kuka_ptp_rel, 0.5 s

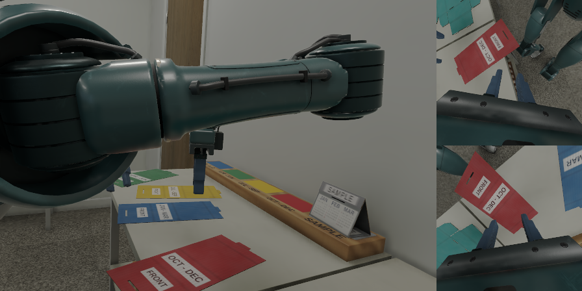R joints 103 38 -94 116 -80 89 -55, 386 -116 165, 0 0 -100, 74 68 0, 50. L joints 94 50 -96 128 -70 57 -79, 309 55 140, -18 -54 -83, -53 76 -38, 30. Torso joints 346. Base. Camera -84 -506 340, 80 59 -15, 60 -80 7

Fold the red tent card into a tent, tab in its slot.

R: PTP_REL {A1 -1.36, A2 1.84, A3 -4.02, A4 3.11, A5 -3.44, A6 -4.21, A7 20.45}
L: PTP_REL {A1 -11.32, A2 -3.62, A3 -7.44, A4 7.86, A5 -25.86, A6 -23.21, A7 27.69}
